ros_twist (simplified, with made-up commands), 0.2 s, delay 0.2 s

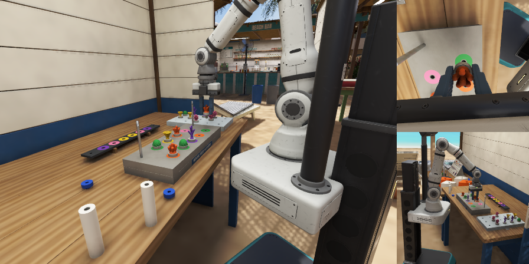R 401 101 132, 0 0 -100, -87 -50 0, 29. Base. Camera -263 633 314, 77 -56 -31, -59 -80 -2

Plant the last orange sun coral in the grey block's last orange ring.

twist: {linear: {x: -0.068, y: 0.114, z: -0.009}, angular: {x: 0.00, y: 0.00, z: 0.00}}
gripper: {position: 0.027}
cmd_vel: {linear: {x: 0.000, y: 0.000}, angular: {z: 0.00}}
